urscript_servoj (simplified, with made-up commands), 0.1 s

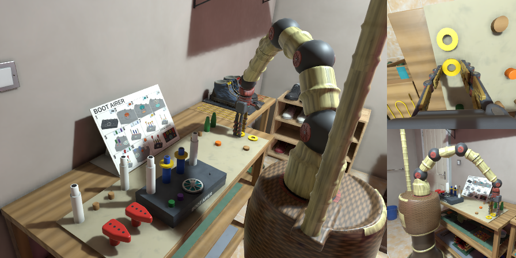R joints 45 41 29 68 0 43 -44, 513 -483 31, 0 1 -100, 3 100 1, 50. Torso joints 252. Camera -84 816 741, 51 -73 -45, -80 -60 6
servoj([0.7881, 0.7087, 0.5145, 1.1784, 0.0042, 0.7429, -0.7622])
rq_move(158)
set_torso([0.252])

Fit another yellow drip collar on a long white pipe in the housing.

servoj([0.7872, 0.7088, 0.5132, 1.1772, 0.0043, 0.7456, -0.7615])
rq_move(178)
